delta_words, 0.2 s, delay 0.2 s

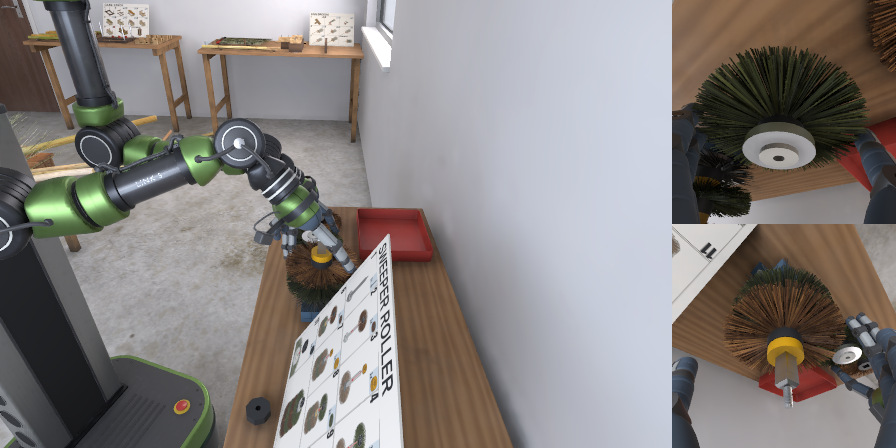R -29 430 584, 23 93 29, -78 0 62, 126, tips 0 -85 140, 12 84 141, -12 84 141. L -36 540 765, 27 93 -26, 68 1 73, 126, tips 0 72 145, 12 -77 145, -12 -76 145. Base. Camera 601, 2 54 84, 100 -3 0

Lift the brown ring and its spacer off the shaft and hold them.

R right 0 tipaway 0t500500500i500500500m500500500 L left 1 down 13 tipaway 0 close 9t500481505i500516506m500515505 B500500500
